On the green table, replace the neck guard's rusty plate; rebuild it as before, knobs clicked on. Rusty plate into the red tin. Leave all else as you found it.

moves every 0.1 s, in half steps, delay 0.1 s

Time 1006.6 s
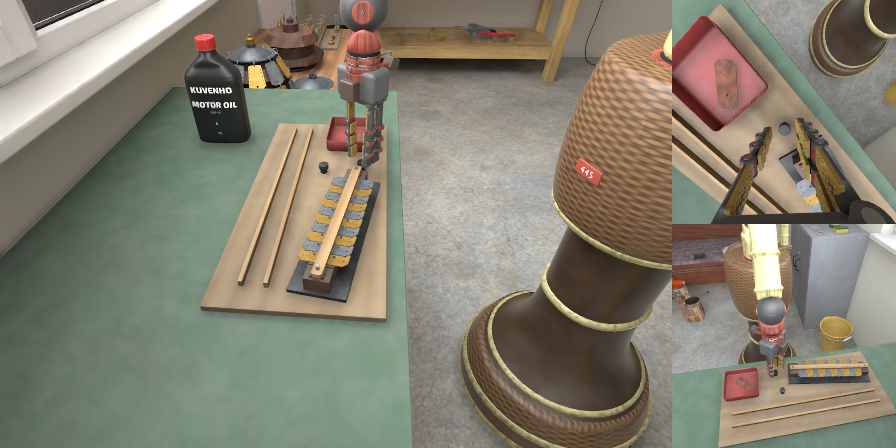C541 R510610440500600500572500431038e573457434

R503508497
R504520499500500500462
R504524499
R502518499
R502508499
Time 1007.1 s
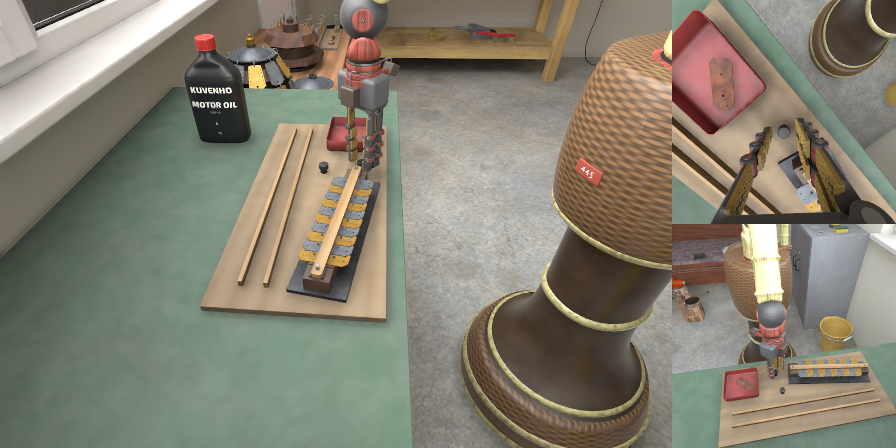C541 R510614440500600500572500431038e572460434

hold
hold
hold
hold
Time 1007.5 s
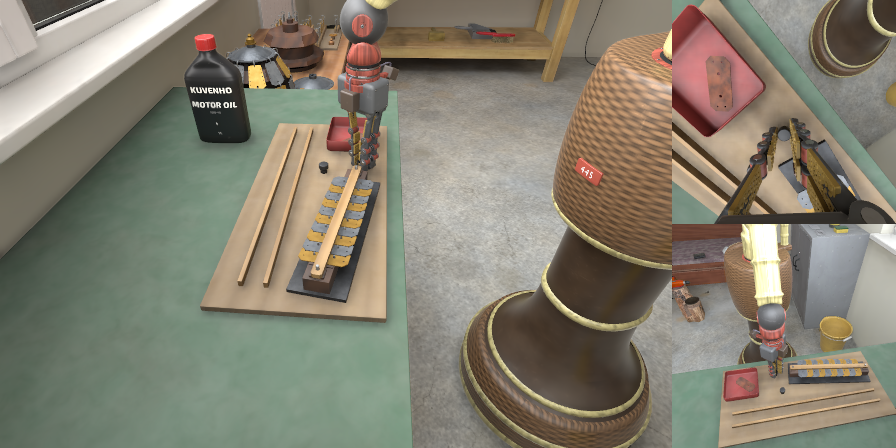C541 R510615440500600500572500431019e571461434

R501482498
R500464492
R496436476
R494424456
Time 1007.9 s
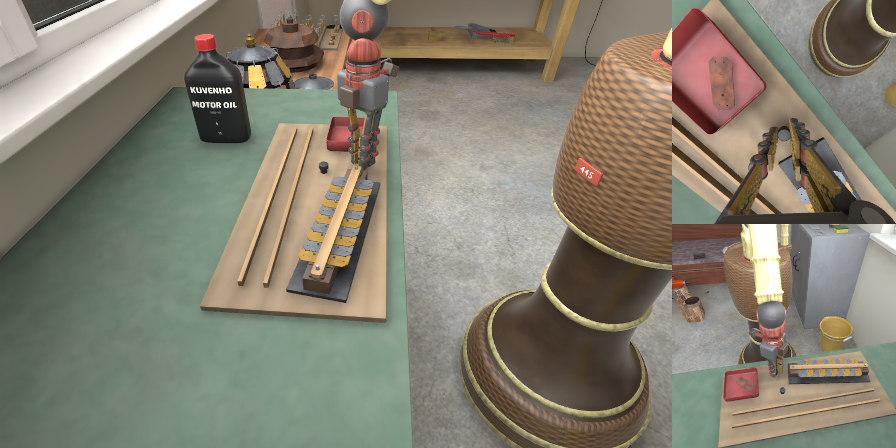C541 R510613440500600500572500431018e573458434

R489428439
R487450431
R490476441
R490490457
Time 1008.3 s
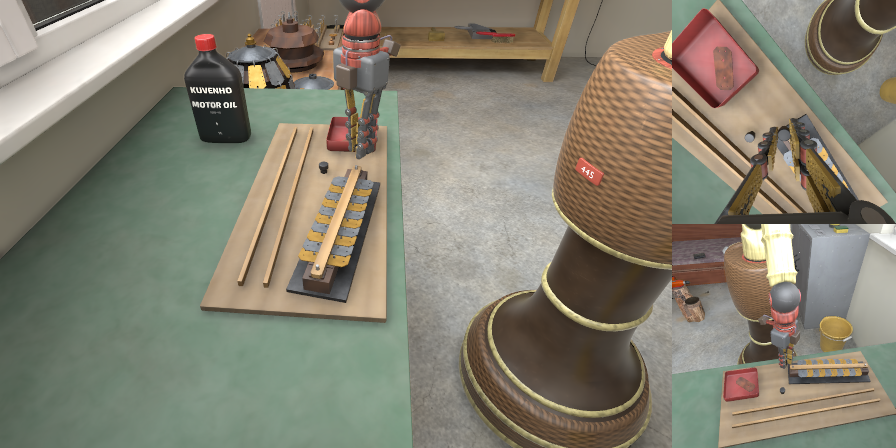C541 R508600429500600500572500431018e577451427

R496502476
R500506492
R504508499
R502508499
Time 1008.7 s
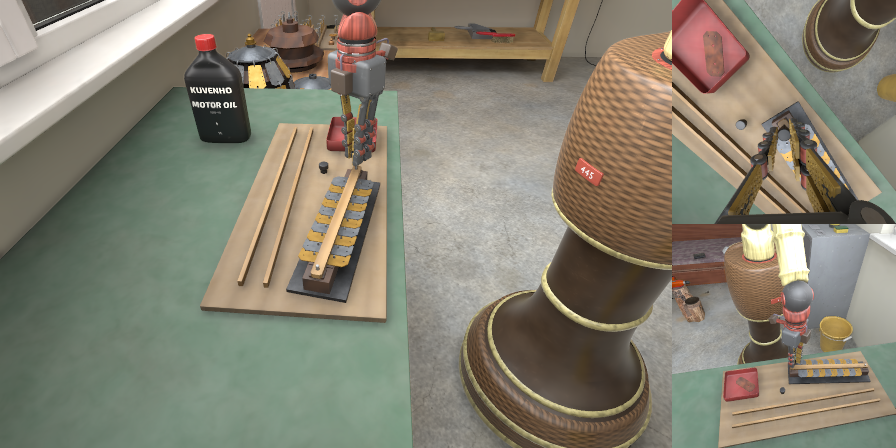C541 R507600423500600500572500431018e576451424

R502504499
hold
hold
hold
